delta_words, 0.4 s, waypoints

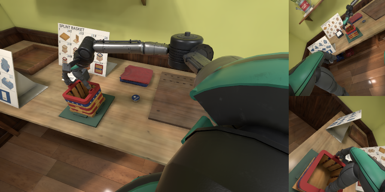R -300 395 432, -3 100 1, -96 -3 28, 93, tips 14 -7 124, 24 101 126, 6 101 125, -10 40 66, -21 39 59. L -562 80 -156, -1 100 -1, -9 -1 -100, 96, tips 15 12 123, 21 -106 124, 4 -106 125, -13 -107 122, -28 -104 102. Base. Head -44 45. Camera 567, 3 73 68, 100 -4 0

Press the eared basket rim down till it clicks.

R right 5 near 2 tipaway 0 open 3t501495499i500505499m500506500r500500500l500500500 L right 0 B500500500
